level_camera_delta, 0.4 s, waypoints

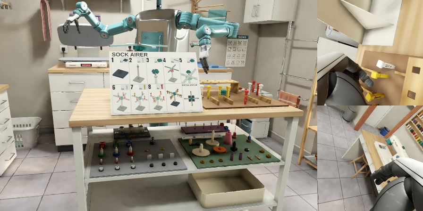R -658 -33 1928, 0 100 0, -59 0 -81, 96, tips 15 -12 123, 21 106 124, 4 106 125. L 280 168 1376, 34 94 9, 28 -19 94, 25, tips 15 -19 124, 15 -75 125, 6 -44 74. Base. Camera 1208, 1 27 96, 100 -2 0

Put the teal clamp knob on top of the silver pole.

R500500500 L533524491501439490501t500500500i500500500m500500500
